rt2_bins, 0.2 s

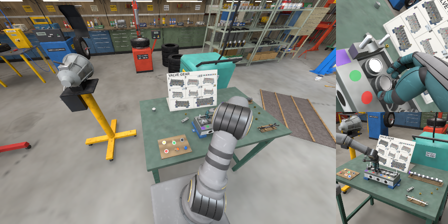R 439 -262 94, 0 -1 -100, 94 34 -1, 38, tips 12 14 104, 20 64 105, 5 65 105. Base. Camera 19 138 653, 70 -18 -70, -24 -97 0

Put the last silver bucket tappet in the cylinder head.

0 128 128 140 128 128 128 136 128 128 128 128 128 128 128 128 128 128 128 128
